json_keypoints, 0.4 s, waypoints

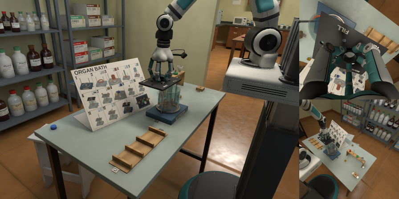R 453 149 237, 0 1 -100, 57 82 0, 37, tips 0 -25 146, 26 -8 146, 16 22 146, -16 21 146, -24 -8 146. Base. Camera 119 1001 552, 37 -82 -43, -90 -43 5
{"arm": {"points": [453.1, 148.1, 356.5, 436.4, 125.8, 236.4, 468.9, 172.2, 236.7], "thumb": [0.0, -25.5, 146.0], "index": [25.6, -7.6, 145.7], "middle": [16.2, 21.7, 146.1], "ring": [-15.9, 21.1, 145.9], "little": [-23.9, -7.6, 145.7]}, "base": [0.0, 0.0, 0.000]}

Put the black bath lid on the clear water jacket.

{"arm": {"points": [437.2, 60.4, 349.3, 424.8, 43.2, 229.4, 449.0, 77.6, 229.3], "thumb": [0.0, -0.1, 131.4], "index": [-7.4, 0.4, 124.7], "middle": [-4.7, -6.2, 124.3], "ring": [6.1, -4.9, 123.9], "little": [7.6, 2.2, 124.2]}, "base": [-0.2, 0.0, 0.000]}
